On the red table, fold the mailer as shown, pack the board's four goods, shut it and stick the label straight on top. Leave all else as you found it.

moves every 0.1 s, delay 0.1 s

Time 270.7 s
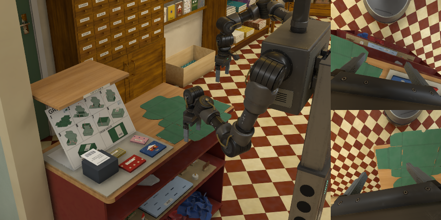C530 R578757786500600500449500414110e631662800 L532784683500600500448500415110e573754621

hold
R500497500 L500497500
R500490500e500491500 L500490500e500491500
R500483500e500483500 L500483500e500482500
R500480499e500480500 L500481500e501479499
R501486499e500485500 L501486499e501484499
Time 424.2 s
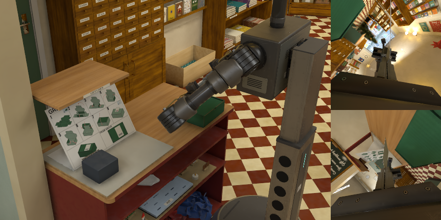C530 R551755772422541452553584485000e652716847 L552753765550483585447416515000e508739646

L500500500
hold
hold
hold
L497501494
L491503485e496493488
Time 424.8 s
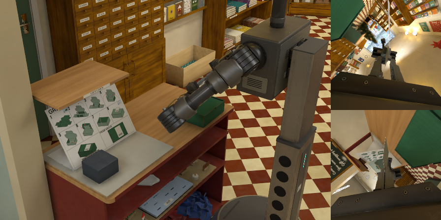C530 R551755772422541452553584486000e652716847 L552752765550483585447416515024e507738646

L484505477498499500500
L479505474493498499500
L479505478485496498500
L480503487477494497500
L482502495471492497500
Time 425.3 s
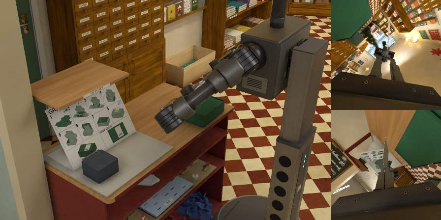C530 R551755771422541452553584486000e652716847 L544755754547495588445420524024e505732635

L483502497469492497500
R503503499500504500500 L483502497469492497500
R507508496500510500500 L483502496469492497500
R512512493500515500500 L483502495469492497500
R514513492500518501500 L484502494469492497500e478459524
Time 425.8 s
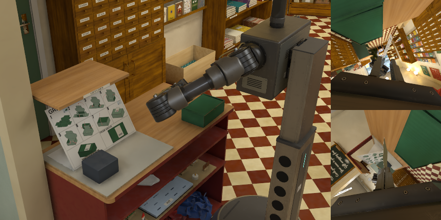C530 R553757771419541459552584481000e653719845 L535756752535538585435445552024e496717632

R515514492500518500500 L485501494468491497500
R514514493500517500500 L484501493468491497500
R511510496500513500500 L484501492468492497500
R506506498 L483500491468492496500
L486499492472492497500
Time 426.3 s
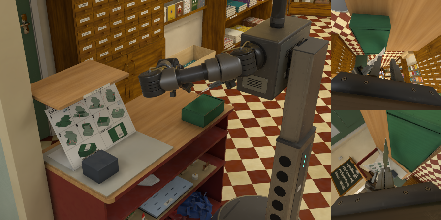C530 R559763767411541481545583468000e663738833 L527757748528576559424480562024e487697647

L489499494478494498500
L494500496485496498500
L498500498
hold
hold
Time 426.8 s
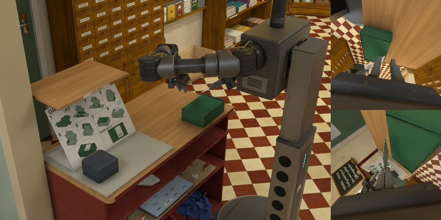C530 R559763768411541482545584468000e663740831 L523756746527588538418500558024e485686661

hold
hold
hold
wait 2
L501500500
hold
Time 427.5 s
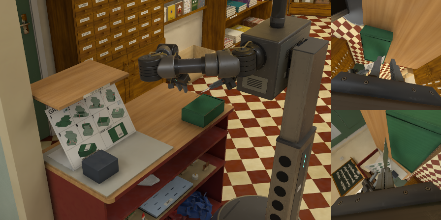C530 R559763768411541482545584468000e663740831 L523756746527588539418500558024e485686662

hold
hold
R504509499e503501499 L507505507500500500476
R508519498 L514511514
R510524497 L520516521
R510524495 L523518525
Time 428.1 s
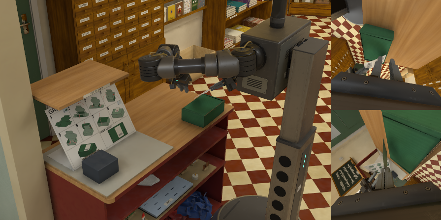C530 R561766767411541482545584468000e665740831 L526758748527588539418500558013e485688665

R509522494 L525519527
R507520495 L526520526e511513536
R505518496 L525520526
R504517497 L524520526
R504516498 L522521524
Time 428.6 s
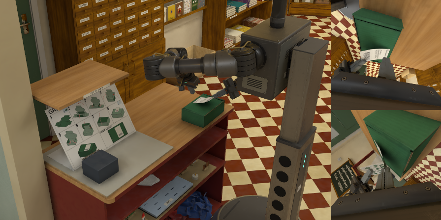C530 R564777765411541481545584468000e670745826 L538768761527588538419500558000e490695682

R504514498 L519522520
R503509498 L514524514
L508523509
L504521506
L502518503
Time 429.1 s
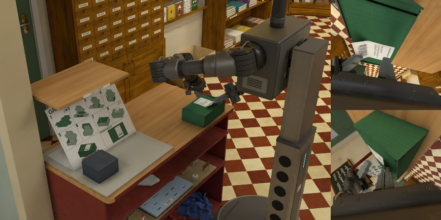C530 R566782764411541482545584468000e671747823 L546779771527588538419500558000e496704693

L502514502
L501511500
hold
R500500500500499500500
hold
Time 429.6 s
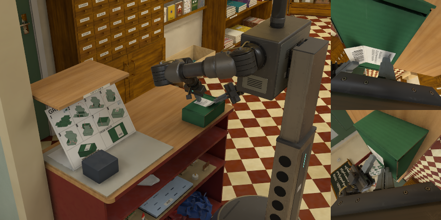C530 R566782764411541482545584468000e671746824 L547785772527588539418500558000e498708693

hold
R503496499500500500514
R508491500 L500503499
R518485504 L501496498
R529482510 L503490495499499501500
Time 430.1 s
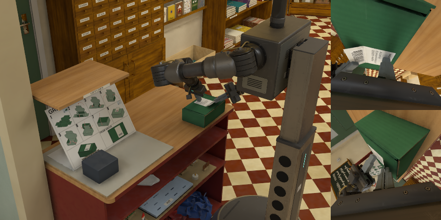C530 R567781764411541482545584469001e672746824 L547784772528588539419500558000e498708693

R535482523 L514487490
R534483535e533454528 L522490485e499496500
R532484543 L519503486
R529485545 L509512492
R524488539 L503516497
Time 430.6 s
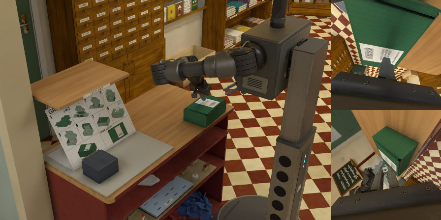C530 R582773777411541482545584469014e687729834 L553781767527588539418500557000e497707693

R518491528 L501513499
R510495515 L501509499
L501504499
L502497498
L506489495
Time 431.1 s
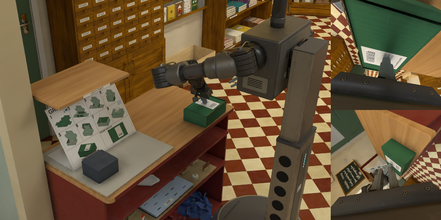C530 R590769789411541482545584469014e696714839 L554785766527588539418499557000e498710692

L514485490
L521489484
L519502486
L511512492
L504516497
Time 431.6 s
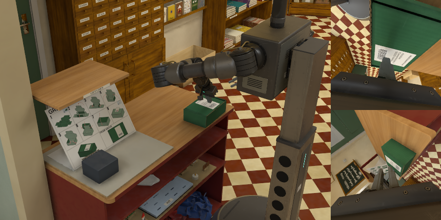C530 R589769789411541482545584469014e696714839 L561781761527588539418500557000e498710692

L500514499e502506499
Le501502500
L500506499
hold
hold
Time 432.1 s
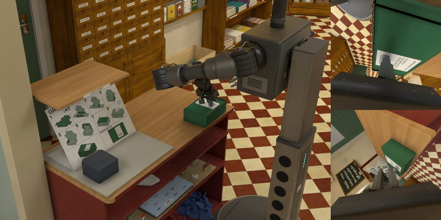C530 R590769789411541482545584469014e696714839 L562785761527588539418499557000e499712692

hold
hold
R500499500500500500540 L498494498499500500540
R500499501500500500540 L496482495499500500540
R500499501500500500540 L491469491500500500540
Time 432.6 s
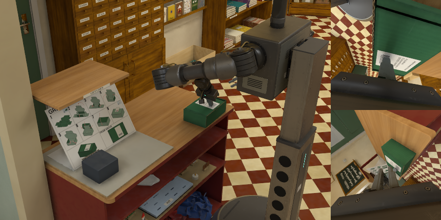C530 R589769789411541482545584469014e696714839 L562784760527588539418500557000e499712692

R500499499500500500540 L486466484500500500540
R500500499500500500540 L476467474500500500538
R499500499500500500540 L468472467
R499500500500500500540 L462475463e479472450
R499500499500500500527 L463476464
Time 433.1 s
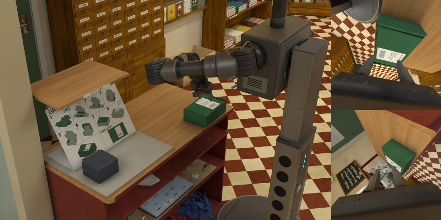C530 R589769789411541482545584468039e696714839 L551769749527588539418500557060e491700681

L471480470
R501500500 L480485479
L489492489
hold
hold
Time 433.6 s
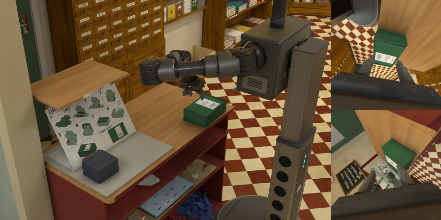C530 R589769789411541482545584468059e696714839 L540761737527588539418500557060e486691662

hold
hold
hold
hold
hold
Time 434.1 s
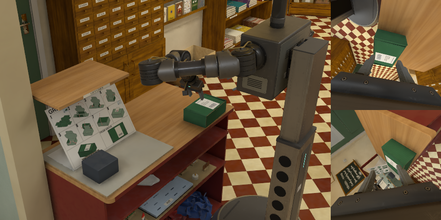C530 R589769789411541482545584468059e696714839 L540761737527588539418500557060e486691662

hold
hold
hold
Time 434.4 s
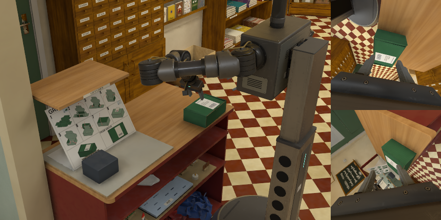C530 R589769789411541482545584468059e696714839 L540761738527588539418500557060e486691662

hold
hold
hold
hold
L500500499
done
